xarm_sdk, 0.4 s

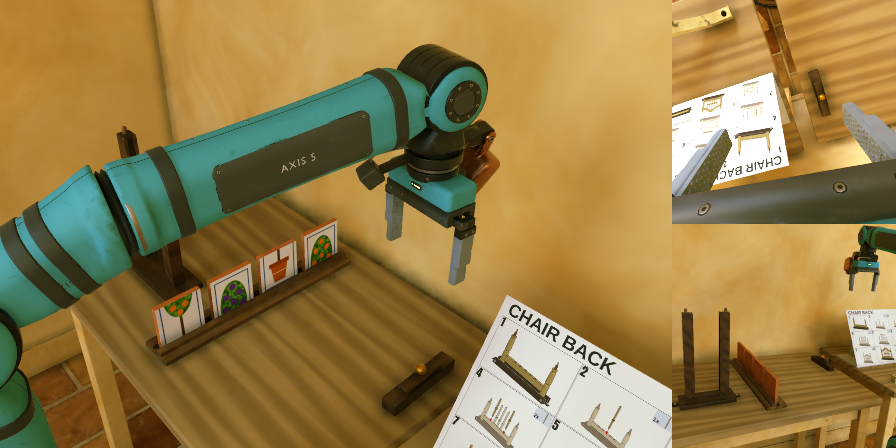R 559 -64 416, 0 0 -100, 0 100 0, 110. Camera 56 -557 911, 49 68 -55, 81 -59 0
arm.set_servo_cartesian([559.1, -63.9, 416.3, -180.0, -0.1, -180.0])
arm.set_gripper_position(850)

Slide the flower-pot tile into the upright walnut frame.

arm.set_servo_cartesian([567.5, -1.4, 381.5, -180.0, -0.2, -156.4])
arm.set_gripper_position(742)
